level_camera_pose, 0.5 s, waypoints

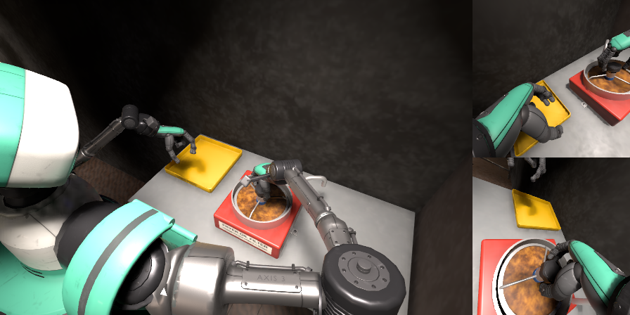R 69 647 522, 0 100 0, -30 0 95, 54, tips 15 12 124, 24 81 125, 7 81 125, -10 41 66, -21 39 60. L -199 599 647, 29 91 -29, -70 -1 -72, 52, tips 15 -13 124, 24 -80 125, 6 -80 125, -10 -40 66, -22 -39 60. Base. Camera 804, -2 69 72, 100 2 0
R517662380500600500470500595054t500500500i500500500m500500500r500500500l500500500 L450650412529591471430499428052t500500500i500500500m500500500r500500500l500500500 B500500500

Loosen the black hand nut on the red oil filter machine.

R517662381500600500546500589054 Li500501500r499500500
